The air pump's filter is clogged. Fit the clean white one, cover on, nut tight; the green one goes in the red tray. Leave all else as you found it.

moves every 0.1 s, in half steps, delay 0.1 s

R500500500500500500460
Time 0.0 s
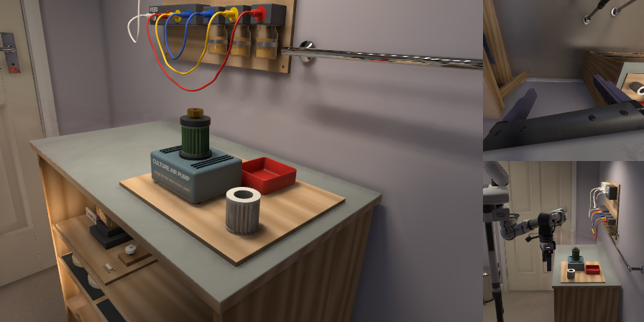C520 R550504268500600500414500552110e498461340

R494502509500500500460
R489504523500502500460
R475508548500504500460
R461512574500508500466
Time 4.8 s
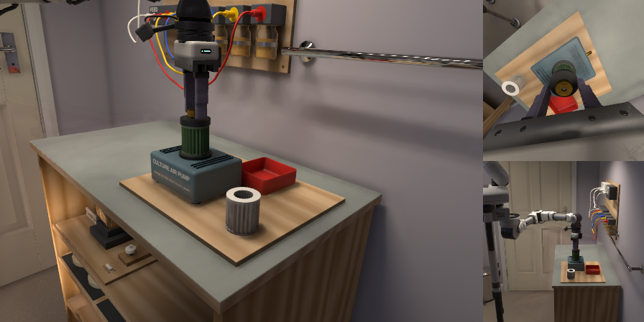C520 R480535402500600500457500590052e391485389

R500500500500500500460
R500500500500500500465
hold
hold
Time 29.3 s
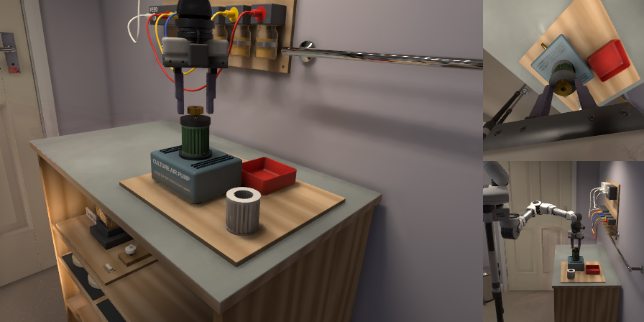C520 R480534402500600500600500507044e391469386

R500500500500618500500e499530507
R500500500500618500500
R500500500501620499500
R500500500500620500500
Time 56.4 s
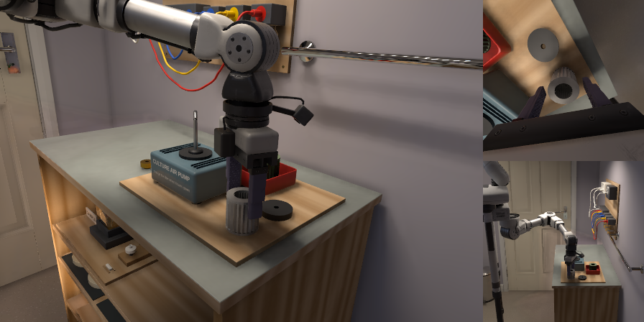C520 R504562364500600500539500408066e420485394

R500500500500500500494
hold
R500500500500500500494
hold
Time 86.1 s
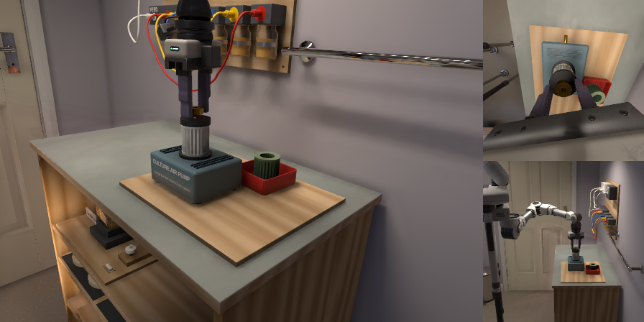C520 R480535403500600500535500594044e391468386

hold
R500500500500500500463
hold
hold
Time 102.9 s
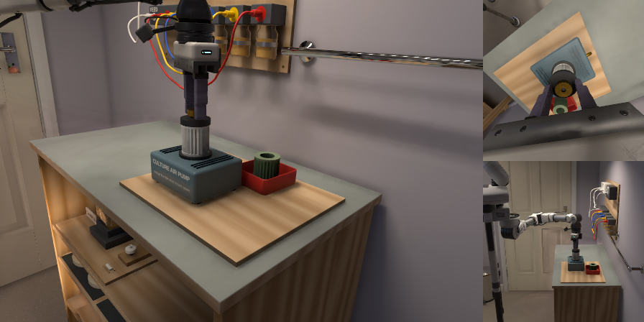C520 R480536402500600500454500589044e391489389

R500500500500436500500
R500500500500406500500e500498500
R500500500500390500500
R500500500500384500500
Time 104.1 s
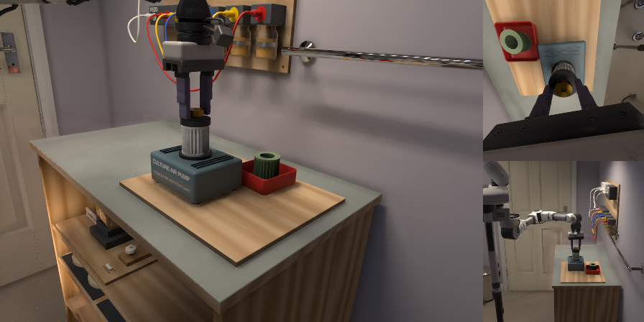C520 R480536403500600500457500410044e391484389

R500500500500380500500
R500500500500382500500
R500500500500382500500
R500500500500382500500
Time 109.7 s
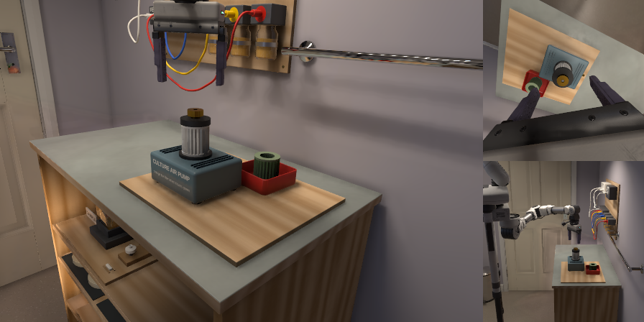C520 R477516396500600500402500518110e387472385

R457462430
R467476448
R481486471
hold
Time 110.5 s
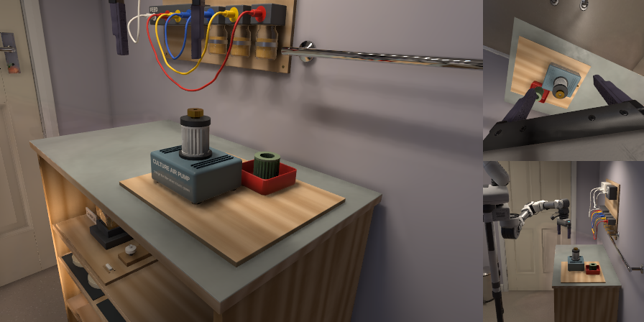C520 R469509383500600500402500518110e380469382

hold
hold
hold
hold
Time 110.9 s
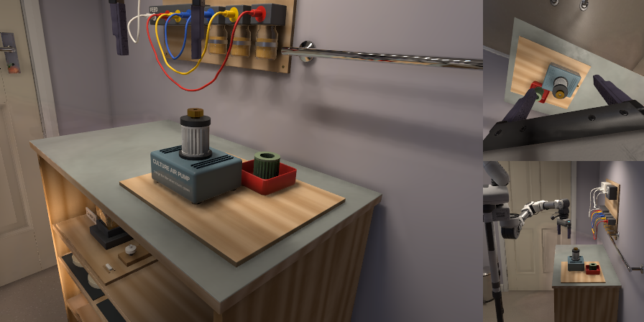C520 R469509383500600500402500518110e380470382

hold
hold
hold
hold
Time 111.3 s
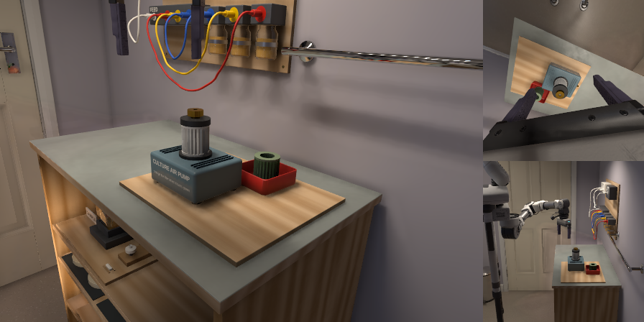C520 R469509383500600500402500518110e380470382

done
